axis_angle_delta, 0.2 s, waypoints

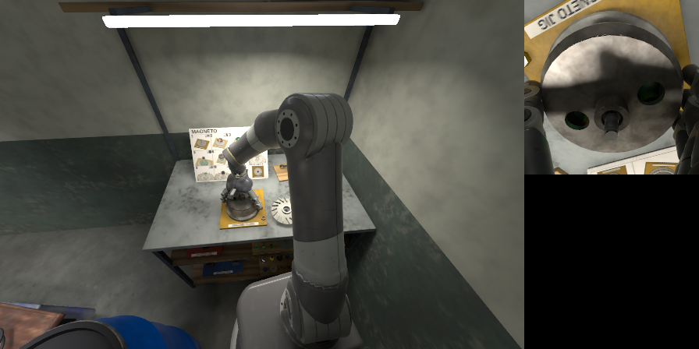R 538 102 68, 0 0 -100, 59 80 0, 152, tips 0 -92 177, 30 86 178, 0 89 178, -30 85 178. Camera 19 136 752, 69 -18 -70, -25 -97 0

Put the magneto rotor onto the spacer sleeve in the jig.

position: 0.0 0.0 0.8; thumb: 0.0 -0.1 0.0; index: 0.0 0.4 0.0; middle: 0.0 0.1 0.0; ring: 0.0 0.5 0.0
